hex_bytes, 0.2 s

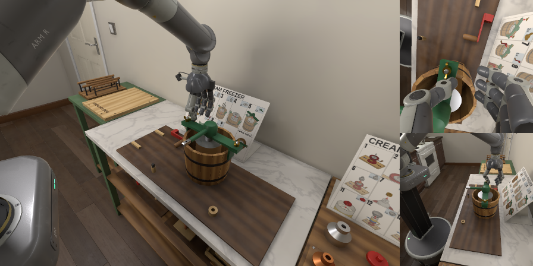R 8 391 719, 0 100 0, 51 0 86, 38, tips 0 -31 175, 30 30 178, 0 30 178, -30 30 178. Base. Camera 627, 2 56 83, 100 -4 0

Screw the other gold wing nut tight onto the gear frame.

800800800800800800BE3800800800800800800800800800800800800800800800
